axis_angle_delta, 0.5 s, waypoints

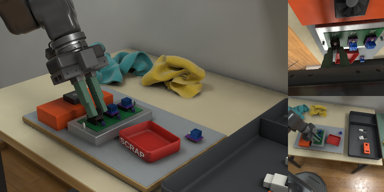R 451 43 71, 22 -47 -86, 91 42 0, 15. Camera 270 -677 431, 33 85 -41, 93 -37 0

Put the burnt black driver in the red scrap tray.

position: 3.5 -4.1 2.3; rotation: -0.97 -0.24 0.10 0.4; gripper: 0.0
